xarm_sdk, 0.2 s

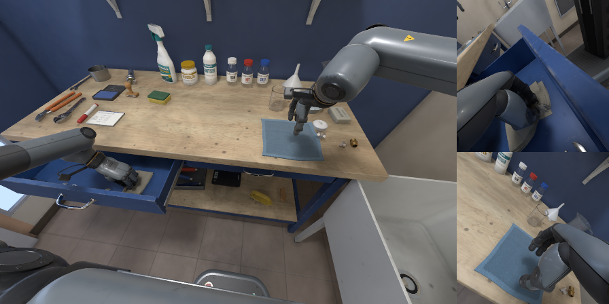R 558 -139 293, 0 -1 -100, 100 1 0, 50, tips 17 13 124, 26 79 125, 6 80 125, -16 80 121. L 410 467 20, -1 -1 -100, -4 100 -1, 1, tips 17 -40 122, 25 -58 124, 6 -58 124, -13 -53 121. Camera 127 11 627, 65 9 -76, 14 -99 0
right.set_servo_cartesian([558.4, -139.2, 293.2, -179.9, 0.3, 90.5])
right.set_gripper_position(439)
right.move_thumb(16.6, 13.3, 123.8)
right.move_index(26.5, 79.2, 124.7)
right.move_middle(5.6, 79.5, 124.5)
right.move_ring(-15.6, 80.1, 121.1)
left.set_servo_cartesian([410.4, 466.9, 20.0, -179.4, -0.4, -178.0])
left.set_gripper_position(9)
left.move_thumb(17.5, -40.4, 121.7)
left.move_index(24.5, -58.3, 124.2)
left.move_middle(5.6, -57.7, 124.3)
left.move_ring(-13.1, -53.3, 121.0)

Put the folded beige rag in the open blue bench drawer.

right.set_servo_cartesian([558.5, -139.2, 293.1, -179.9, 0.3, 90.4])
right.move_thumb(16.2, 13.6, 123.6)
right.move_index(26.9, 79.3, 124.7)
right.move_middle(5.6, 79.6, 124.5)
right.move_ring(-15.9, 80.4, 121.1)
left.set_servo_cartesian([410.2, 468.8, 19.8, -178.9, -0.3, -178.0])
left.set_gripper_position(0)
left.move_thumb(17.5, -41.4, 121.7)
left.move_index(24.5, -55.3, 123.2)
left.move_middle(5.6, -56.7, 123.3)
left.move_ring(-13.1, -56.3, 121.0)
